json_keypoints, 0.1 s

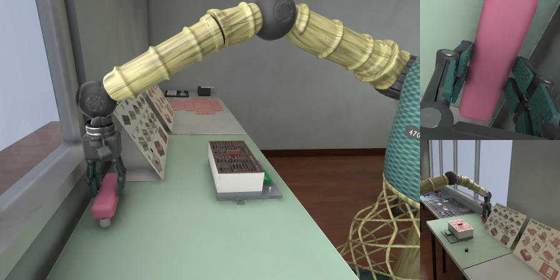R 994 -59 73, 1 0 -100, 100 7 1, 51. Base. Camera 797 507 426, -12 -92 -36, -99 11 4
{"arm": {"points": [992.6, -59.0, 192.9, 958.2, -61.9, 72.6, 1029.3, -56.6, 73.2]}, "base": [0.0, 0.0, 0.000]}

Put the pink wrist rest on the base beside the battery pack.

{"arm": {"points": [971.0, -63.8, 219.5, 940.4, -66.4, 99.0, 1005.8, -61.5, 100.1]}, "base": [0.0, 0.1, 0.000]}
